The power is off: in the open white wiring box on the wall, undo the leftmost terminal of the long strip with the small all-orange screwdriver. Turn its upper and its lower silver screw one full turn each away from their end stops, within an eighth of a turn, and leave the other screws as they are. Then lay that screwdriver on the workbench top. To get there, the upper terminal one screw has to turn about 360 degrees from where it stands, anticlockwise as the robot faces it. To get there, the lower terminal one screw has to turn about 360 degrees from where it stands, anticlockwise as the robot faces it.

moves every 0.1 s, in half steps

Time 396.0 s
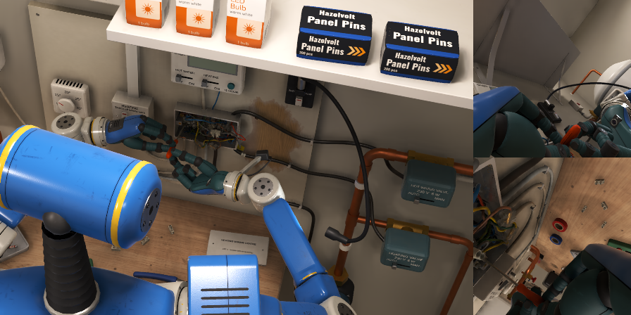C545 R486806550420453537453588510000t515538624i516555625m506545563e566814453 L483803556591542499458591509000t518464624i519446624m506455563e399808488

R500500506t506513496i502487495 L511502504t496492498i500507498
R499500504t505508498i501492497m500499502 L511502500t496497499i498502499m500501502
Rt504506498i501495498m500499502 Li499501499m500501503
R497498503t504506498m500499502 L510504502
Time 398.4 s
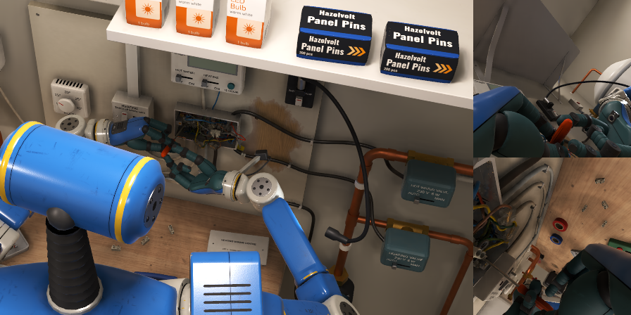C545 R485805550420453538453588510012t515528625i515566625m507544574e567814452 L485805556591542499459591509000t515462625i517447626m506457573e399809488

R496496494 Lt501491497i501508497m500500497
R491496496 Lt501492498i501506498m500500497
R486494498 Lm500500497
R483490500
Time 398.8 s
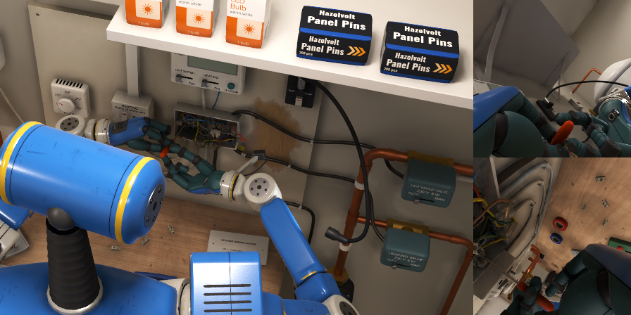C545 R484805550420453538453588510012t515527625i515566625m507544574e567814452 L485805556591542499459591509000t515464625i517449625m506456569e399809488

R483490500 Lm500500497
R486492498
R487494499
hold
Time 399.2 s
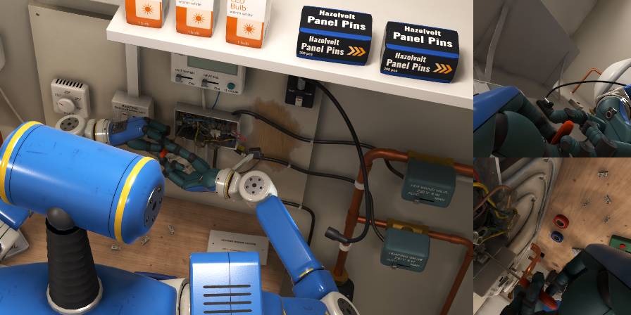C545 R482804550420453538453588509012t515527625i515566625m507544574e566814454 L485805556591542499459591509000t515464625i517449625m506456567e399809488

hold
hold
R499496497
hold
R498494495
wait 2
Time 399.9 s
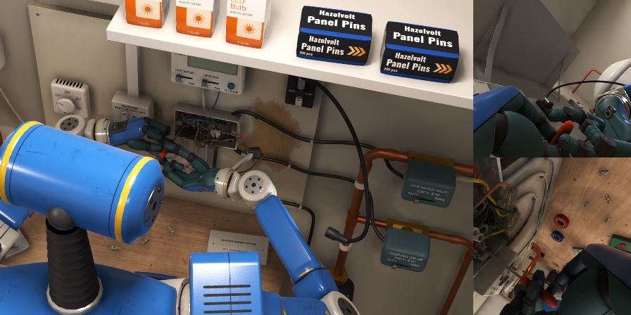C545 R481804550420453538453588510012t515527625i515566625m507544574e566814454 L485805556591542499459591509000t515464625i517449625m506456567e399809488

hold
R500504494
R501510492
hold
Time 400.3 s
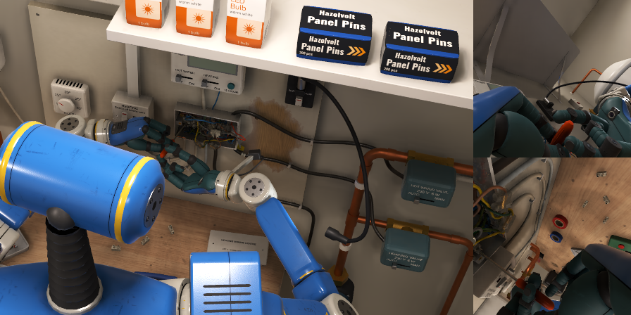C545 R482805549420453538453588509012t515527625i515566625m507544574e566814453 L485805556591542499459591509000t515464625i517449625m506456567e399809488

hold
hold
R499496502t500506500i500496501
R499496504
R499496504t500506500i500495500
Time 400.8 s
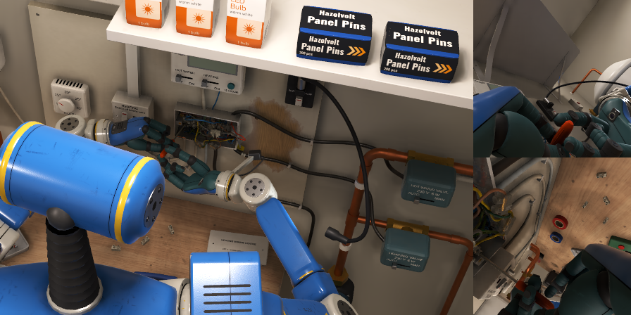C545 R482805550420453538453588510007t515531625i515564626m507544574e566814453 L485805556591542499459591509000t515464625i517449625m506456567e399809488

Rt500506500i501492500
Rt500505500
Rt500505500i501493500
Rt501505498i501494498
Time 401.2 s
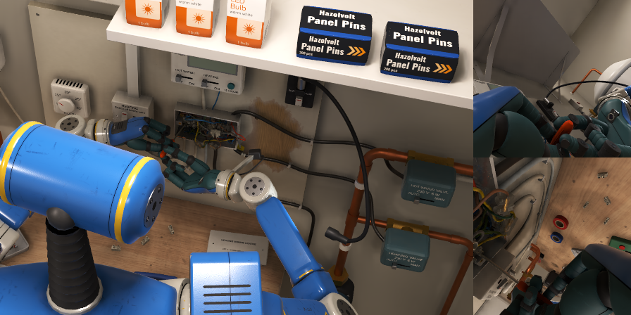C545 R482805550420453538453588510001t515535625i516559627m507544574e566814453 L485804556591542499459591509000t515463625i517449625m506456567e399809488

R499496497t501511496i502489495m500500497
Rt502517494i503484493
Rt502517494i503484493m500500497
Ri502484494m500500497
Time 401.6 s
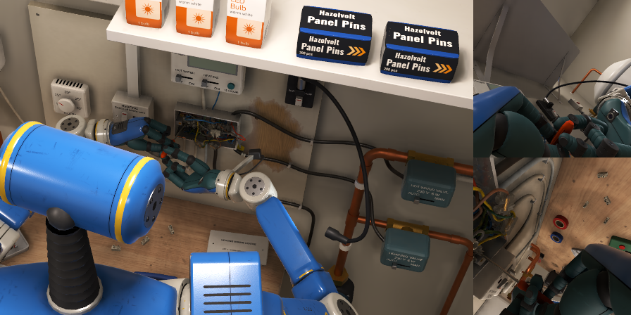C545 R482805550420453538453588510000t515537624i517557626m507544572e566814453 L485805556591542499459591509000t515464625i517449625m506456567e399809488

Rm500500497
Rm500500497
Rm500500497
hold
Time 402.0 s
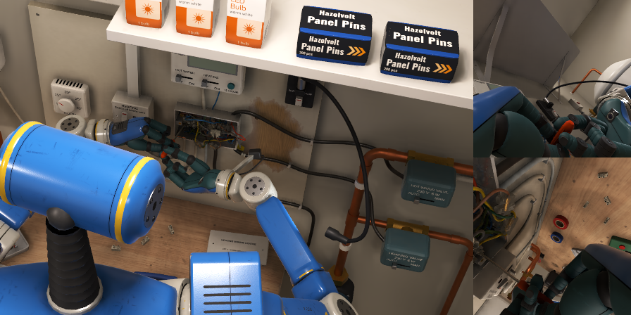C545 R482805550420453538453588510000t515537624i516557626m507544568e566814453 L485805556591542499459591509000t515464625i517449625m506456567e399809488

Rm500500497
hold
Rm500500497
hold
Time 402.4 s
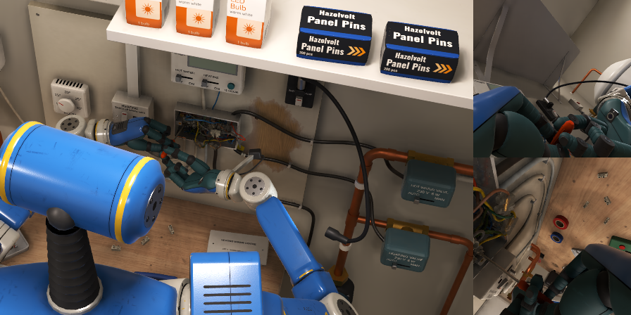C545 R482805550420453538453588510000t515537624i516557626m507544565e566814453 L485805556591542499459591509000t515464625i517449625m506456567e399809488

hold
R500498500 L498496499
hold
R500498500 L499496502
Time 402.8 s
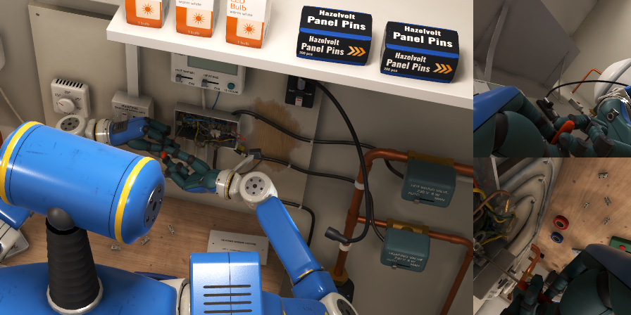C545 R482805551420453538453588510000t515537624i516557626m507544564e565814453 L485805556591542499459591509000t515464625i517449625m506456567e400809488

R500498500
hold
hold
hold
Lt500495499i500502500
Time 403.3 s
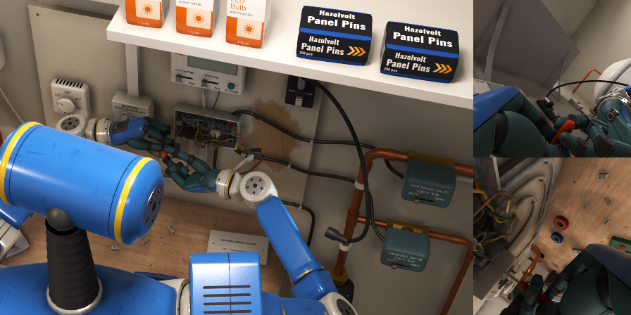C545 R482805551420453538453588510000t515537624i516557626m507544564e565814454 L485805557591542499459591509000t516464625i517449625m506456567e400809488

Lt499500500i500499500
Lt500502500i500498501
Lt500504500i499496501
R503498499 L499496497t500509499i498488500m500500502
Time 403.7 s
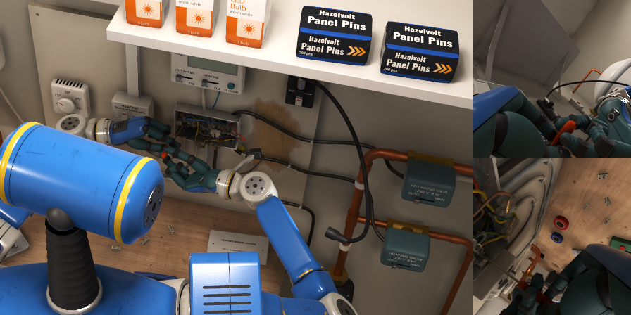C545 R482805551420453538453588510000t515537624i516557626m507544564e565814454 L485804557591541499459591509001t516467626i516446626m506456567e400809488

R505498498 L498496495t499512498i498486500m500500504
R508496497 L496498494t500507499i499490500m500500505
R510496497 L496498494t500500499i500495500m500500505
R510496497 L496498494t500497500m500500502
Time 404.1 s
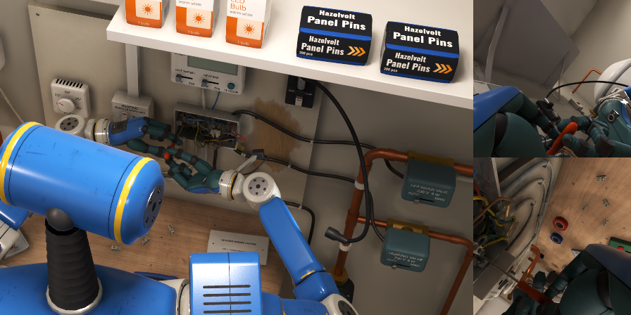C545 R484805550420453538453588509000t515537624i516557626m507544564e566814453 L485804556591542499459591509014t515475624i515435626m506457572e399809488

R510498497 L497498492t500497500m500500502
R510496497 L497498492
R507496499
L497498497
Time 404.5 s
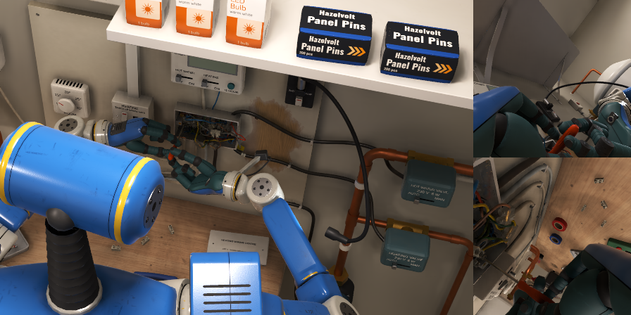C545 R485805550420453538453588509000t515537624i516557626m507544564e567814452 L484804555591542499459591509012t515472624i516435626m507457574e399810487

hold
R500496500
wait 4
L497496497
hold
L497496497
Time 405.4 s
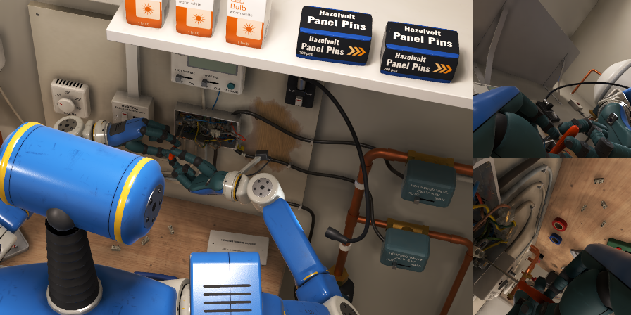C545 R486805550420453538453588509000t515537624i516557626m507544564e567814452 L484804555591542499459591509012t515472624i516435626m507457574e398810487

hold
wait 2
R500496496 L499496497501500507500
R499496493 L501496498503500514500
L501492498506500524500
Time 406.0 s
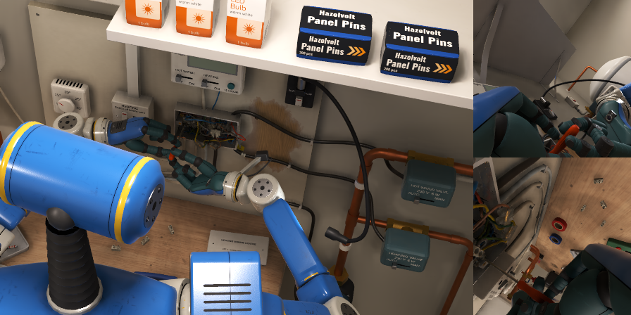C545 R486805549420453538453588509000t516537624i516557626m507544564e567814451 L484804555588547499453588510012t515472624i516435626m507457574e397809487

L501492496507500531500
R497498497500502504500 L501490496507500535500
R497498497503502510500 L501492496507500537500
R497500497505500515500 L501492496508500538500
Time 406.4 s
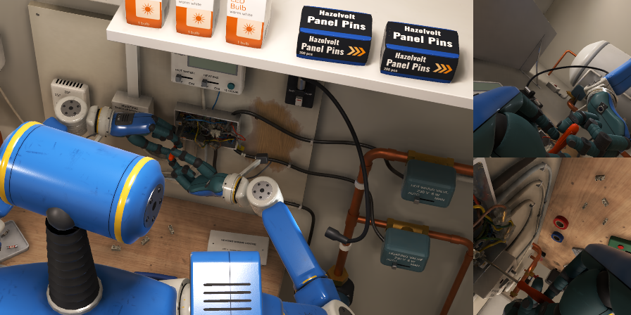C545 R486805549422451538451586510000t516537624i516557626m507544564e566815450 L484804555577564501436576513012t515472624i516435626m507457574e392804491

R496500499505500519500 L504492495508500538500
R496500499504500523500 L503492497508500538500e482444527
R494500498504500523500 L503492497507500537500
R496500499506500524500 L503492497507500535500
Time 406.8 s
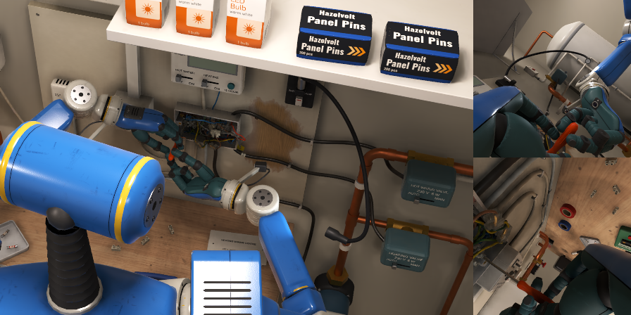C545 R485805549430438536438577513000t516537624i516557626m507544564e559822448 L484804555556583506418554517012t515472624i516435626m507457574e389794496

R496500499506500524500 L504492495507500535500
R497502497506500524500 L504492495508500538500
R494500498504500521500 L504494495507500537500
R494500498504502521500 L506494496507500537500
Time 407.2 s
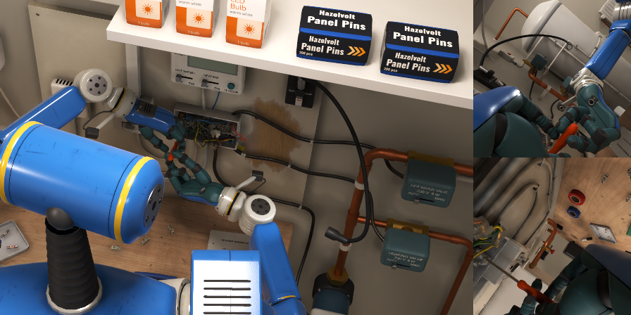C545 R485806549440428534428567515000t516537624i516557626m507544564e551828447 L485804555536593510408534519012t515472624i516435626m507457574e390783500

R496500499504500521500 L506496496507500535500
R496500499504500521500 L506494496508500533500
R496498499505500519500 L503496497506500528500
R497498497503502514500 L501496496504500521500
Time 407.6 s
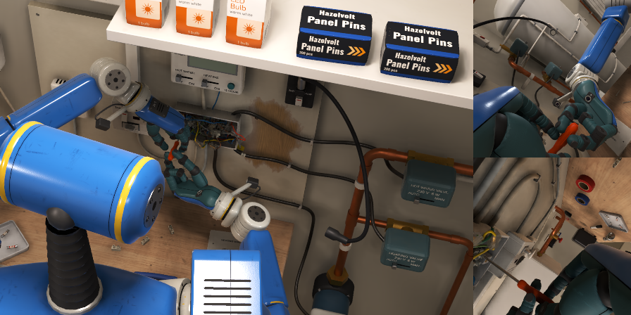C545 R485806549452418531418555517000t516537624i516557626m507544564e543831446 L485804555513598515403510520012t515472624i516435626m507457574e394774504

R497498497503500510500 L500498496504500517500
R497496501 L500496496
R499496504501500503500
hold
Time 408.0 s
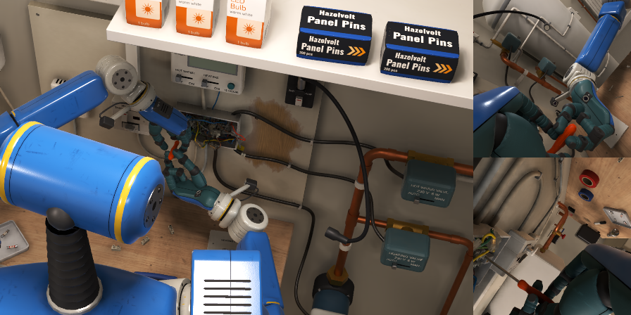C545 R485806550454416531416552518000t516537624i516557626m507544564e540832447 L485804554508598516402504520012t515472624i516435626m507457574e395772504

hold
hold
L501498498t500496500i500506500
L503498499
Lt500496500i501507499
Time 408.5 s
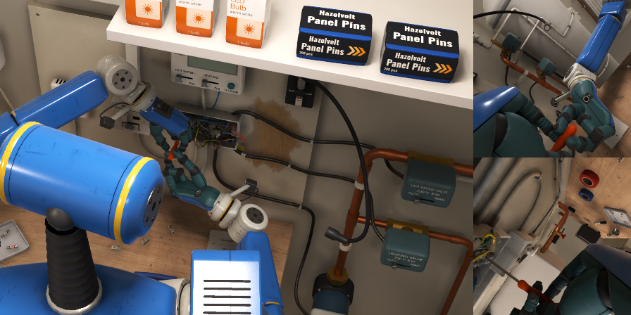C545 R485806550455416531416552518000t516537624i516557626m507544564e540832447 L485804554508598516402504520006t515469624i516440626m507457574e396772504

Lt500496500i501507499
Lt500496500
Lt500496500i499500500
Lt500496500i500499500
Lt499500500i500503500
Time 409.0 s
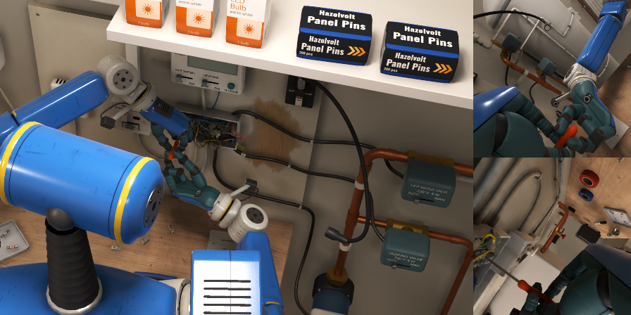C545 R485806550455416531416552518000t516537624i516557626m507544564e540832447 L485803554508598516402504520001t516465624i516441626m507457574e396772504

Lt500494498i502510497m500500499
Lt501488496i503517494m500500497
Lt502483494i504520492
Lm500500497
